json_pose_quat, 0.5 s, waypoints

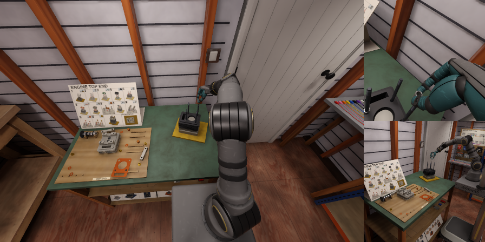R 577 23 265, -4 35 -94, 97 24 5, 2, tips 13 29 104, 13 49 106, 6 38 54. Base. Camera 18 154 744, 65 -4 -76, -6 -100 0
{"arm": {"position": [0.577, 0.023, 0.265], "rotation": [0.122, -0.603, -0.778, -0.127], "gripper": 0.002, "thumb": [0.013, 0.029, 0.104], "index": [0.013, 0.049, 0.106], "middle": [0.006, 0.038, 0.054]}, "base": [0.000, 0.000, 0.000]}

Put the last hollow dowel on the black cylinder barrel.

{"arm": {"position": [0.583, 0.016, 0.253], "rotation": [0.118, -0.613, -0.771, -0.129], "gripper": 0.000, "thumb": [0.014, 0.036, 0.102], "index": [0.014, 0.041, 0.103], "middle": [0.006, 0.037, 0.054]}}
